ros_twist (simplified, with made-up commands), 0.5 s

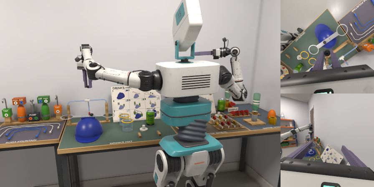R 351 -233 552, 57 82 -7, 81 -58 -8, 128. L 509 515 344, 0 0 -100, 61 79 0, 25. Base. Camera -1078 614 693, 93 -28 -26, -29 -96 -1

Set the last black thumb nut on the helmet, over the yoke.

right_twist: {linear: {x: 0.000, y: -0.001, z: -0.001}, angular: {x: 0.00, y: 0.00, z: 0.00}}
right_gripper: {position: 0.128}
left_twist: {linear: {x: 0.003, y: -0.001, z: -0.001}, angular: {x: 0.00, y: 0.00, z: 0.00}}
left_gripper: {position: 0.000}
cmd_vel: {linear: {x: 0.067, y: 0.005}, angular: {z: 0.190}}
